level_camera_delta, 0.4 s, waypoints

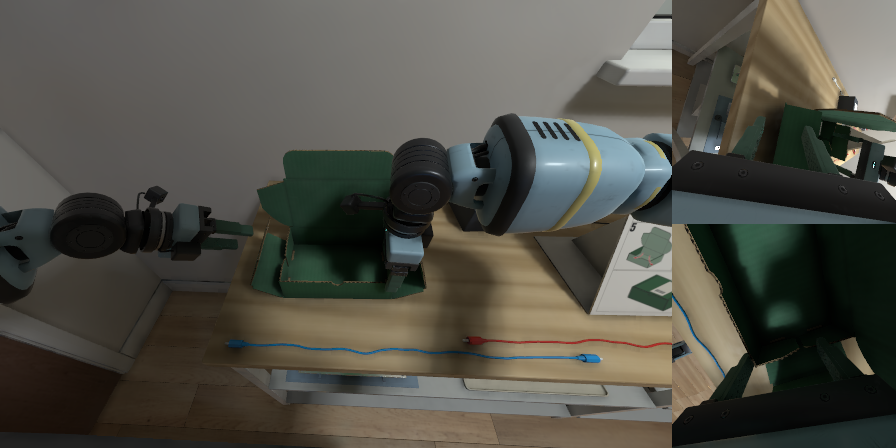R 103 386 252, 1 100 5, 10 -5 99, 86. L -195 373 303, 65 64 41, 70 -71 -1, 52. Base. Camera 453, 0 74 67, 100 0 0

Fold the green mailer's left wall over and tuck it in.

R501508501498501500499 L539518507500502501500 B500500500
